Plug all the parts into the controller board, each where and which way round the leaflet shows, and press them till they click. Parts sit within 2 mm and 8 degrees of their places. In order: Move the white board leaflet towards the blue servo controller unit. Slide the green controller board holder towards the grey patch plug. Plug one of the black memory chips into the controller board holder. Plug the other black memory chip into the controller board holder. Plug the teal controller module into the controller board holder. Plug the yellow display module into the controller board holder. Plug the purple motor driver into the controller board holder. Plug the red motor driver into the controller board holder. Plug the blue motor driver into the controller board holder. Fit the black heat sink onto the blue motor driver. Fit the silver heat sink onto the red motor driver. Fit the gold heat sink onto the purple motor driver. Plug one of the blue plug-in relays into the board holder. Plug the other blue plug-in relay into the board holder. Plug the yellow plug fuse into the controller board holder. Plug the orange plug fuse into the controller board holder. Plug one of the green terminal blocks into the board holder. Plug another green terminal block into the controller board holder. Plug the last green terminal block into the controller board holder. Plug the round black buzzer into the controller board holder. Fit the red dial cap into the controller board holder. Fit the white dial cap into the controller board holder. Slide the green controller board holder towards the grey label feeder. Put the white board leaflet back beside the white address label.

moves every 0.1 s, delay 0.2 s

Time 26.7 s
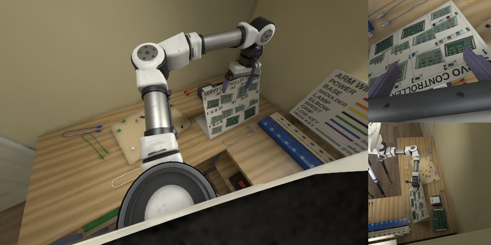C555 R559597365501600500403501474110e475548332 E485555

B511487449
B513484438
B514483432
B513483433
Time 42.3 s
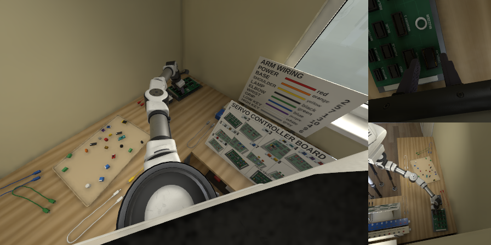C555 R493659434524595520564500423036e471587334 E485555

hold
R497501498500499499495
R495503497500498499500
R495505498
R500507499500499500505
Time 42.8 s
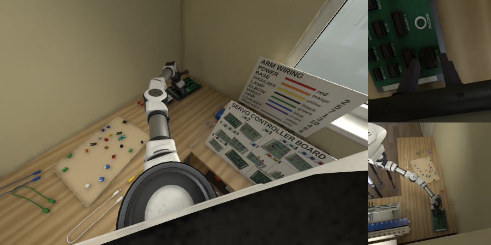C555 R492660434524595520565500424036e469587333 E485555

R500508500
R500508500
R500508500
R501507500
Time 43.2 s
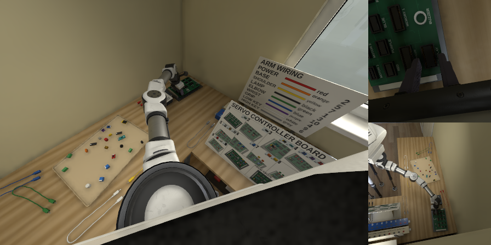C555 R492662434524595520565500424031e469588333 E485555

R500505500
hold
hold
R500500500500500500469
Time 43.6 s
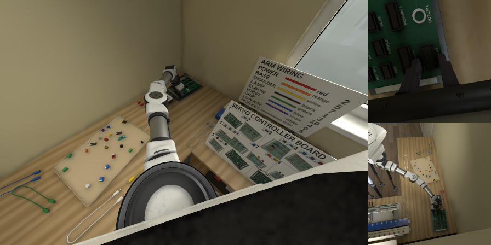C555 R492665434524595520565500424031e470590333 E485555

hold
hold
hold
hold
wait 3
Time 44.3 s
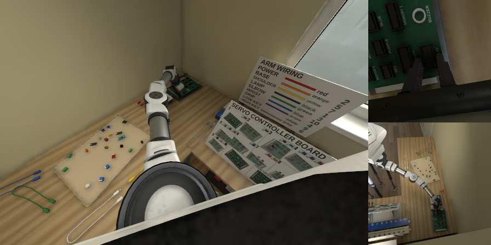C555 R492665434524595520565500424024e470590333 E485555

R503500500
R506500500500499500500
R510500500500497500500
R515500499500496500500
R520500496500493499500
R524500493500492498500
R525500491500491498500
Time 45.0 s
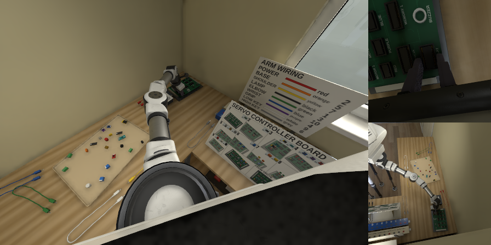C555 R493664434522595521567501426025e470590333 E485555

R527500490499491498500
R527501490499491498500
R527501490499491498500
R527501489499492498500
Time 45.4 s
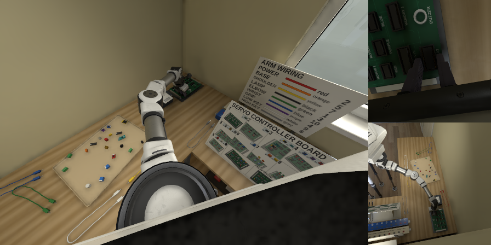C555 R498664432519595524574502433025e465587332 E485555

R527501488499492498500
R527501487499492497500e499491501
R526501485499492498500
R525501484498492498500
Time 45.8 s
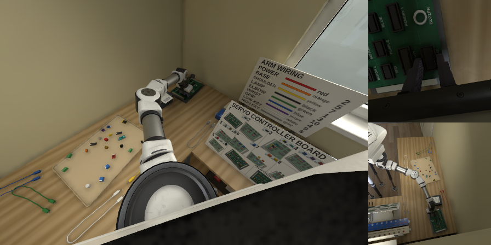C555 R504664429517595526581502441025e463585332 E485555

R524501482498492498500
R524501481498493498500
R523501480498494498500
R522501478497494498500
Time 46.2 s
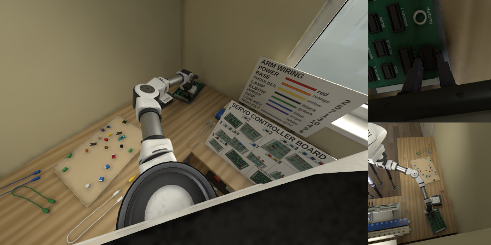C555 R511664425514595529588502452025e462580332 E485555

R523501476497495499500
R521501475497496499500
R520501474497498498500
R517502474496499498500
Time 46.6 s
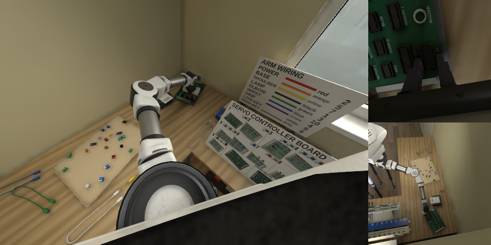C555 R515664421511594531592503460024e461576331 E485555

R516502473
R514501475
R512501477
R511501480
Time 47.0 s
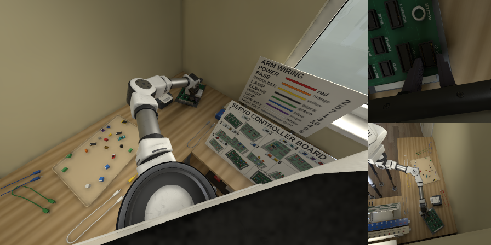C555 R518664416512594531593500464024e460574331 E485555

R510501485
hold
R511501493
hold
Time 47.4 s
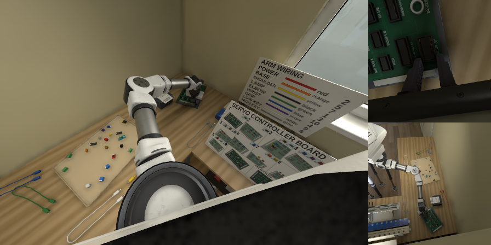C555 R519664411510595530593502464025e459572331 E485555

hold
R505500498499501499500
R501500500500500500515
R500500501500500500506
hold
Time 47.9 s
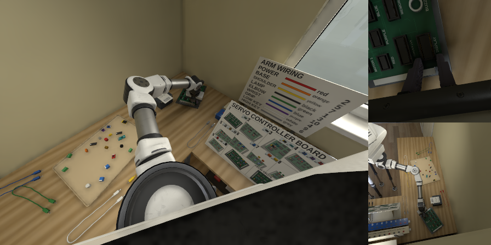C555 R519664411509595530593502465025e459572331 E485555

hold
hold
R500500500500500500500
R500499500
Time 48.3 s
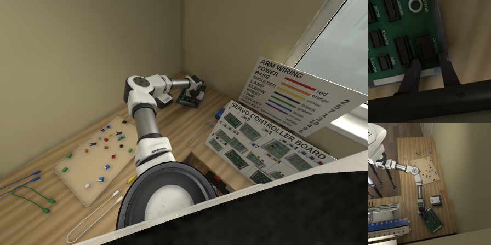C555 R518664411509595530593502464031e459572331 E485555

R500496500500501500500
R500492500500503500500
R499488501499506500500
R499486502498510501523
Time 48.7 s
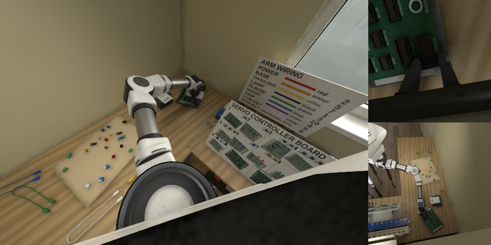C555 R518663411510595530593502463031e458571331 E485555

R498490503497517502500
R498496504496524502500
R497500506494532503500
R496500508494537505500
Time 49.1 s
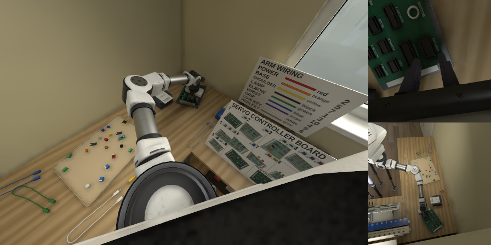C555 R518659412513596525585502447031e458571330 E485555

R495500508494540506500
R493500508495541507500
R493500509496541508500
R492501509498541508500
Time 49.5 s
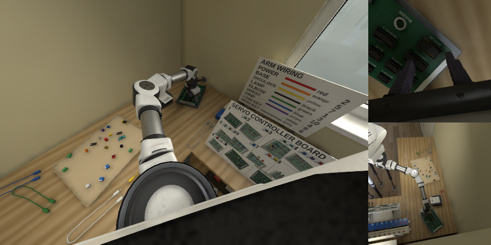C555 R516659415514599507541501409054e466579334 E485555

R493500509499539508500
R493500509500535508500
R495500508500529506500
R495500506500522505500
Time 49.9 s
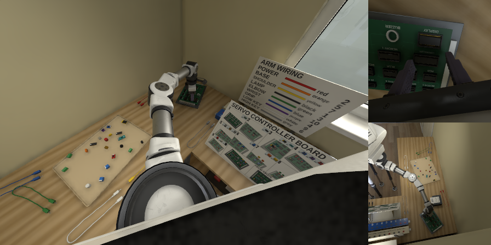C555 R513659419505600500488500401054e478582336 E485555

R497500504501513503500
R498501502501507502500
hold
R500501500
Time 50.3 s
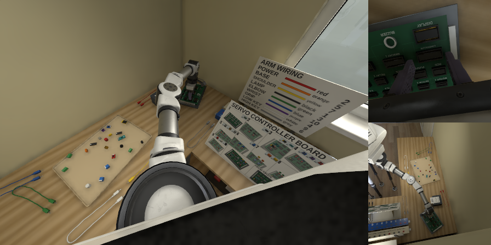C555 R511659421500600500466500406054e482582337 E485555

hold
hold
R501505499
R501509499
R501511499
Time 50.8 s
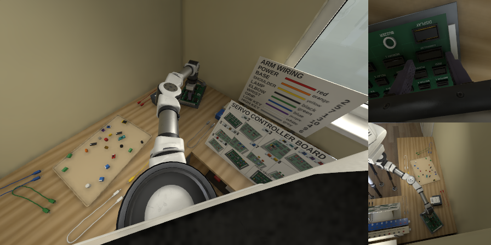C555 R511660421500600500466500406054e483583337 E485555

R500509500
R500509500
R500508500
hold
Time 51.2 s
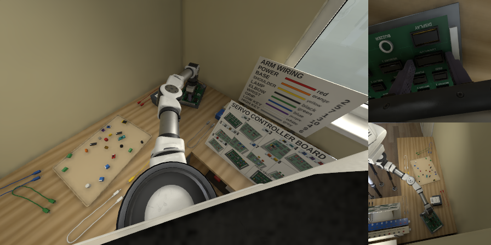C555 R512664420500600500466500406054e484585337 E485555

hold
R500500500
R500500500500500499460
R500500500500500499460
R500500500500500500460
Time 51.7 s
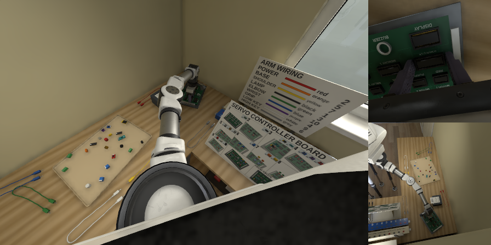C555 R512665420500600500466500406054e484586337 E485555

R500500500500500500460
R500500500500500500490
R500500500500500500490
R500500500500500500490
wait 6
R499500496
R498500492
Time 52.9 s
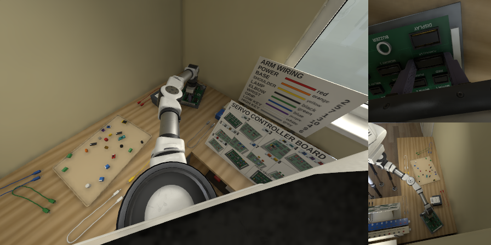C555 R512665420501600500466500406049e484586337 E485555

R498500488
R497500484
R496500482
R496500481
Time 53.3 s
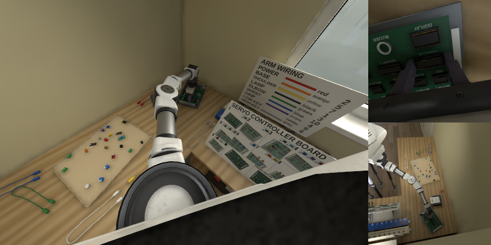C555 R511665418501600502466502406049e478584335 E485555

R495500480497501501500
R495500478
R494501475496501501500
R494501473
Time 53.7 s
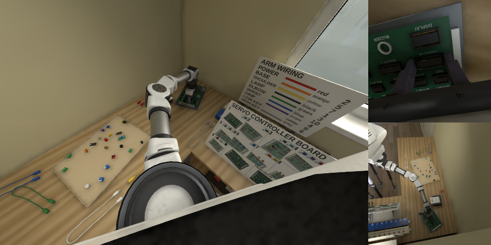C555 R510665415501600503465503406049e472582334 E485555

R493501471497501500500
R493501470
R492500469
R492501470496501501500
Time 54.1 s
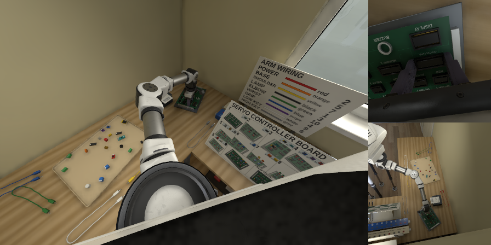C555 R509665408501600503464504407049e462579332 E485555

R492501469
R492501468
R492500468497500501500
R492500468
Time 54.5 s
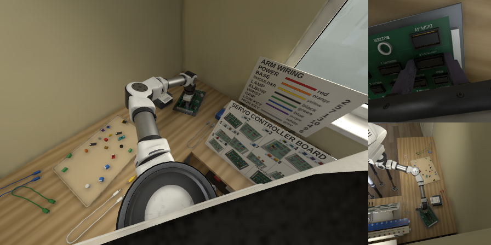C555 R507665400501600503463503407048e455577329 E485555

R493500469496501501500
R493500469497501501500
R492500469
R492500468
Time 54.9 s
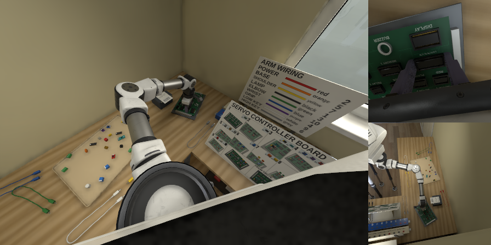C555 R505665393501600502461503408048e451575326 E485555

R493500469497501501500
R493500470
R493500469
R493500470
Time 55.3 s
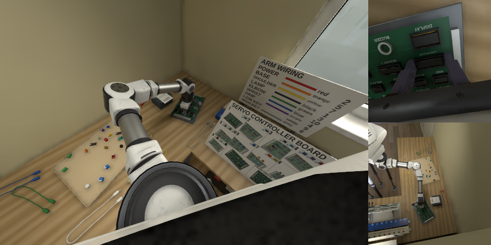C555 R503665384501600504460504408048e443572322 E485555

R493500469
R493501471496501501500
R494501473
R494501475
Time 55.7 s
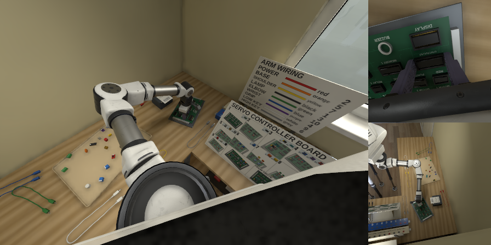C555 R501665377501600504459504409049e439570319 E485555

R495500476496501501500
R495500477
R496500479
R496501482
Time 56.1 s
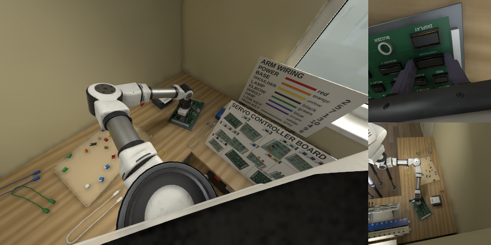C555 R500665372501600504459504409049e436569317 E485555

R497501485
R497501486
hold
R498501490
